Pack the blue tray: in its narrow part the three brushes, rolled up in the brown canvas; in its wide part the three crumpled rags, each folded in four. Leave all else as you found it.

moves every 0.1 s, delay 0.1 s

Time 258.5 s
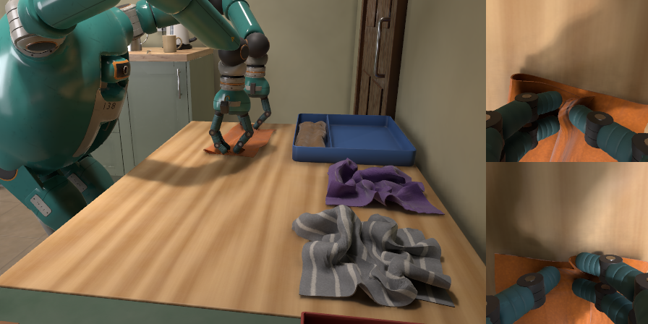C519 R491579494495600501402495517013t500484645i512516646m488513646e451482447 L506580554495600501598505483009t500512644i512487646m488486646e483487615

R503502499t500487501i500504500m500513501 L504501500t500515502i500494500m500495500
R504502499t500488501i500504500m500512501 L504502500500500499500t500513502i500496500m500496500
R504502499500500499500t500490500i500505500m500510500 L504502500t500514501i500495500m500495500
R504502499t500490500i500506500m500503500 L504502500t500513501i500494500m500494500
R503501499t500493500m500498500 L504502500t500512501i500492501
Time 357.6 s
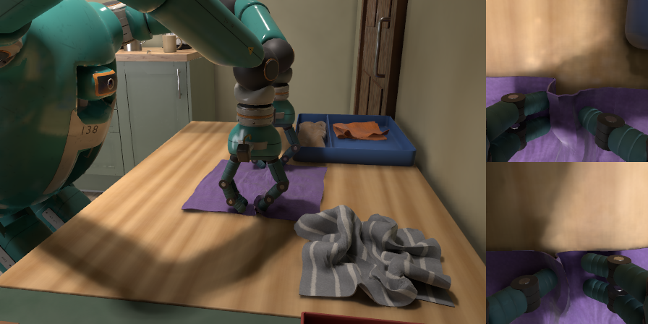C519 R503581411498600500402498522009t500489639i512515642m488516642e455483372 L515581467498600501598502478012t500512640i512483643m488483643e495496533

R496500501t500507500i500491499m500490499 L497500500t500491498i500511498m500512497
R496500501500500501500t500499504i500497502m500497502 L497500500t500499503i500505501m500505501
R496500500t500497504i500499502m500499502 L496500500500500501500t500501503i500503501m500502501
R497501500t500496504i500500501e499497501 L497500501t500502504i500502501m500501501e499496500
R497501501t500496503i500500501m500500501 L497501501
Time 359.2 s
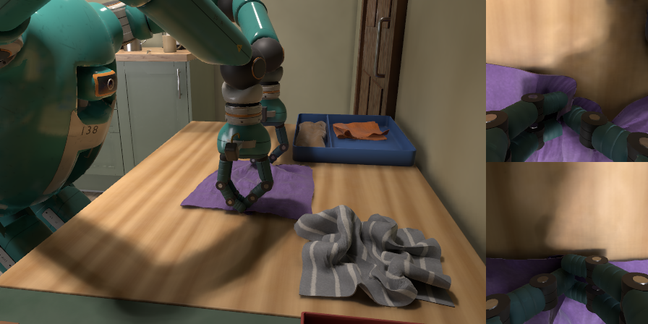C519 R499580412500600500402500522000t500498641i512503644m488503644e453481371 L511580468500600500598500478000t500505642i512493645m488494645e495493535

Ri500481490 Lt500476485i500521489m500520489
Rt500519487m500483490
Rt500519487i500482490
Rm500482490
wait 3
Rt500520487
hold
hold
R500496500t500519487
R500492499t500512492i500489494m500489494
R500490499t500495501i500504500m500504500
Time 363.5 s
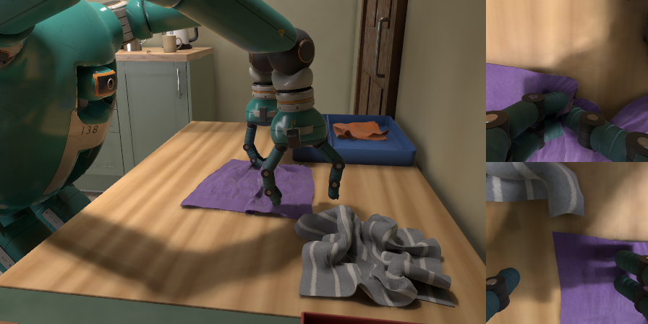C519 R525575408512599498402512517079t500451645i512548647m488548647e459484378 L511580468500600500598500478000t500505642i512493645m488494644e495493535

R501511500
R502509500
R502506500
R503504499
R506503498
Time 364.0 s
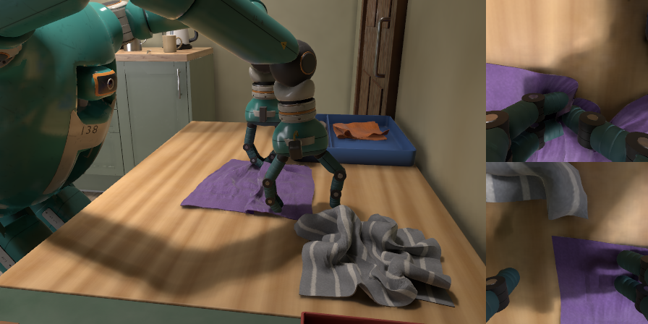C519 R525578408512599498402512517080t500451645i512549646m488548647e460487378 L511580468500600499598500478000t500505642i512493645m488494644e495493535

R509503496i500498500e504502505
R511503495
R514503495i500496501
R515503494m500499500
R515503493
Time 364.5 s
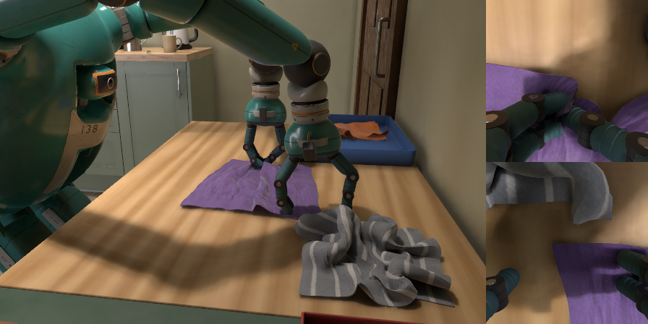C519 R531578407511599499402511517081t500451645i512549646m488549646e462488381 L511580468500600499598500478000t500505642i512493645m488494644e495493535

R515503494
R514503495i500496501
R511503495
R509503495i500495501
R506503496t500502500i500494500m500497500
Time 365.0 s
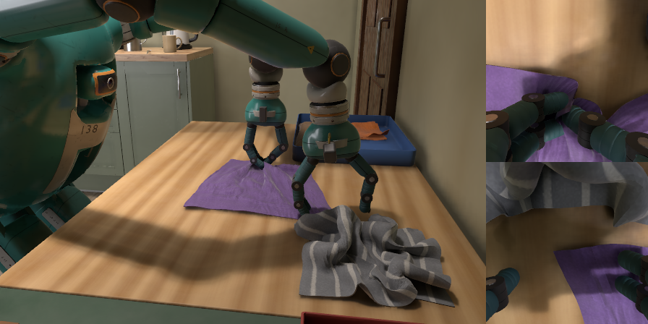C519 R537578404511599499402511517081t500451645i512550647m488548646e465493384 L511580468500600499598500478000t500505642i512493645m488494644e495493535

R503500497t500506500m500495500
R500496498t500502500i500497500m500497500
R498491499t500502500i500496500m500497500
R496488501t500501500i500496500m500496500
R495489501t500514499i500487500m500488500e496488497
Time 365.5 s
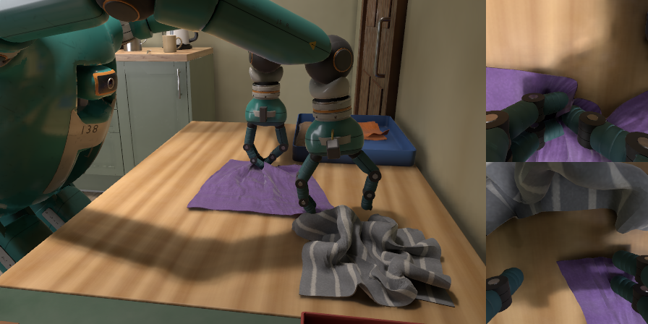C519 R538576403512599498402512517073t500455645i512545646m488544646e465493384 L511580468500600500598500478000t500505642i512493645m488494644e495493535

R493491501t500504500i500495500m500495500
R491492502500500501500t500502500i500498500
R489491502t500507499i500494499m500494499
R486492503500500502500t500503500i500497500m500498500
R484493504500500502500t500507500i500494500m500494500
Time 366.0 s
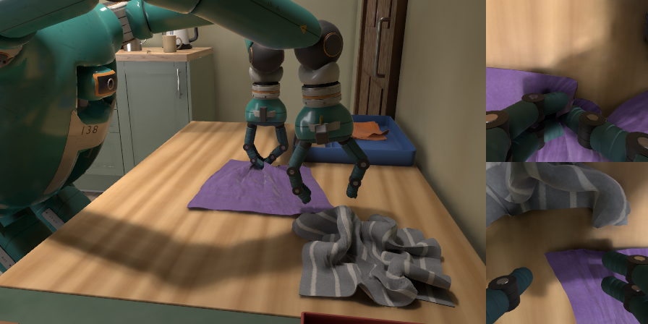C519 R533571404511599498402511517053t500465645i512535646m488535646e462487381 L511580468500600500598500478000t500505642i512493645m488494644e495493535

R481493504500500502500t500501501i500498501m500498501
R479493505501500503500t500507499i500495500m500495500e491489492
R477493505501500503500t500502500i500497500m500497500e490486493
R475494506501500503500t500508499i500494499m500494499
R473495507500500504500t500502500i500497500m500497500
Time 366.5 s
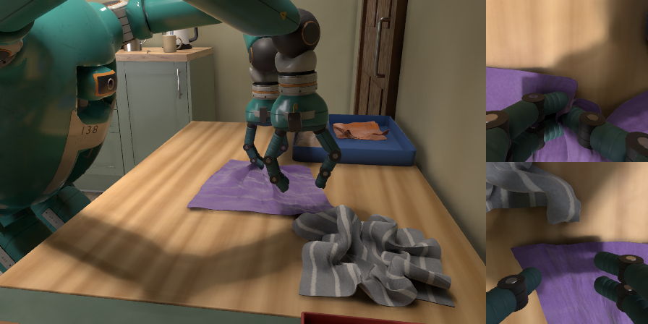C519 R522567407507600499402507517043t500470645i512530646m488530646e458481377 L511580468500600499598500478000t500505642i512493645m488494644e495493535

R471495507500500504500t500506499i500495499m500495499
R469495507501500504500t500515495i500488497m500488497
R470495507501500504500t500502500i500499500m500499500e488489492
R481498505t500509498i500492499m500493499e493493496
R493499502t500492503i500504502m500504502
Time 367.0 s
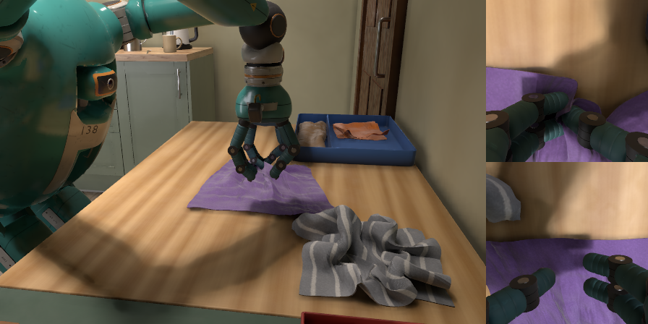C519 R506565411501600500401501517024t500481643i512522645m488522645e451476372 L511580468500600500598500478000t500505642i512493645m488494644e495493535

hold
hold
R502506501
R503512502
R504515502
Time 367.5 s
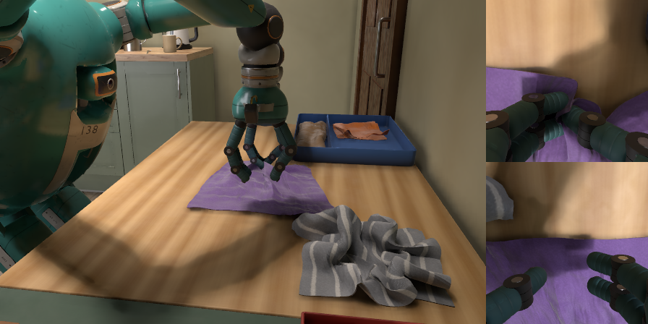C519 R506566411500600500401500517033t500474645i512524647m488525646e451476372 L511580468500600500598500478000t500505642i512493645m488494644e495493535

R504513502t500499500i500501500m500501500
R503513501
R502512501t500499500i500501500m500501500
R501512501
R501510501
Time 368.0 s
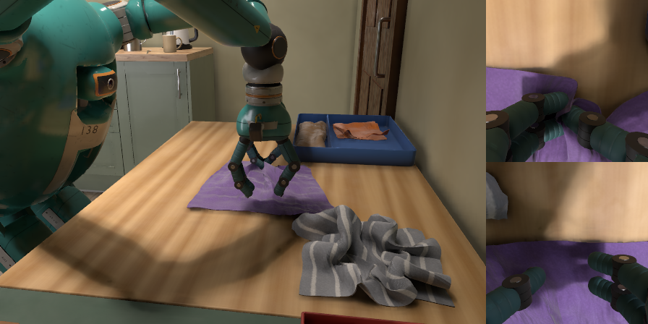C519 R507573412500600500401500517035t500473645i512525647m488525647e454480373 L511580468500600500598500478000t500505642i512493645m488494644e495493535

R501510500e504502504
R501510500
R500509500
R500509500
R500508500
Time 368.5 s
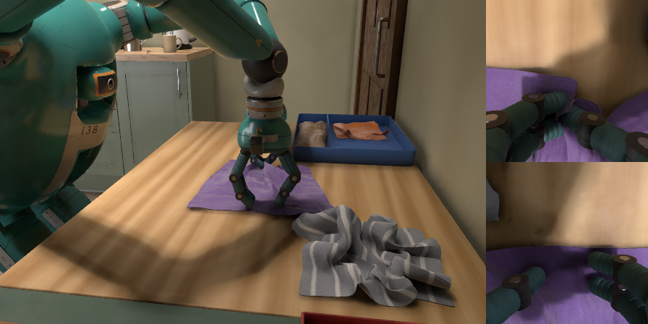C519 R508578412500600500402500517035t500473645i512526647m488526647e456482375 L511580468500600500598500478000t500505642i512493645m488494644e495493535

R500507500
hold
R500504500
Rt500503499i500498500m500498500
Rt500512497i500492498m500492498
Rt500519493i500486496m500486496
Rt500519493i500485496m500485496
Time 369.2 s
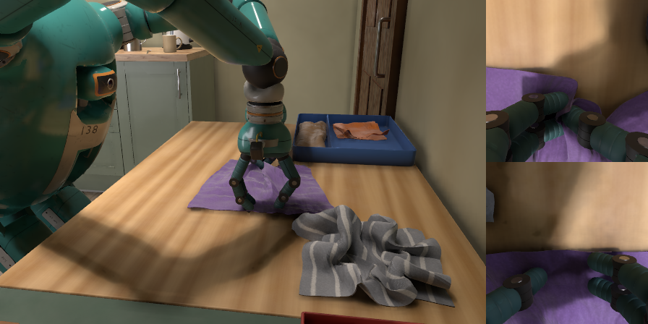C519 R508580412500600500401500517029t500477644i512523646m488523646e457483375 L511580468500600499598500478000t500505642i512493645m488494644e495493535

Rt500509497i500491498m500491498
Rt500500502i500498501m500497501
Rt500496504i500502502m500501502
Rt500495503i500503502m500502502
Rt500493503i500505502m500505502
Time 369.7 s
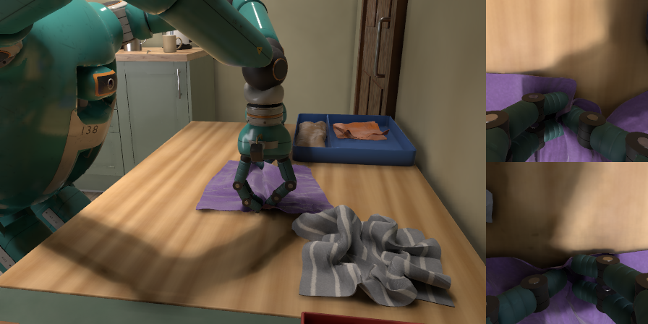C519 R508581412500600500401500517004t500490641i512511643m488511643e457483375 L511580468500600500598500478000t500505642i512493645m488494644e495493535

Rt500490503i500508503m500509503
Rt500490503i500509503m500509503
Rt500491502i500508502m500509502
Rt500492502i500508502m500508502
Rt500501500i500501501m500501501
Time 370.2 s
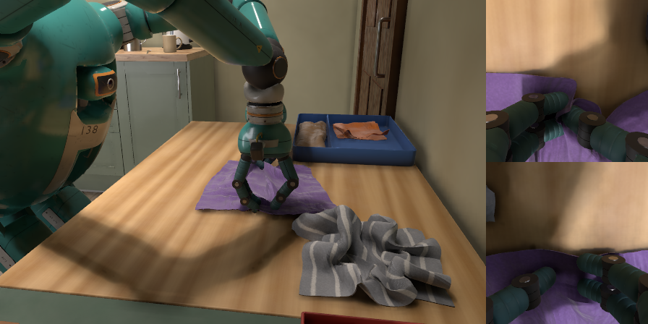C519 R508580412501600500401501517019t500481645i512517645m488517645e457483375 L511580468500600499598500478000t500505642i512493645m488494644e495493535

Rt500508499i500496500m500496500
Rt500514496i500492498m500491498
Rt500514494i500490497m500490497
Rt500514494i500489497m500489496
Rt500506498i500494499m500494499
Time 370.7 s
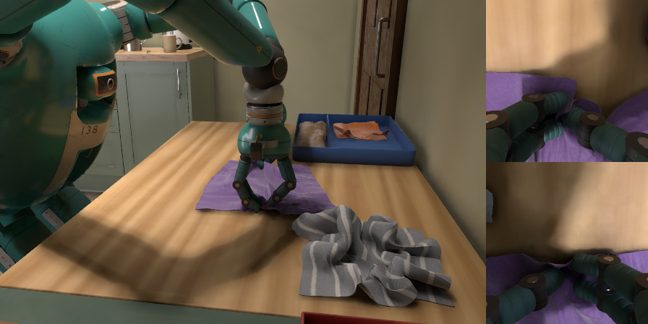C519 R508580412500600500401500517002t500491642i512511644m488510644e457483375 L511580468500600500598500478000t500505642i512493645m488494644e495493535

Rt500500502i500499501m500498501
Rt500499502i500499501m500499501
Rt500498502i500500501m500500501
R500501500t500504499i500496499m500496499
Ri500497499
Rt500511494i500491496m500491496
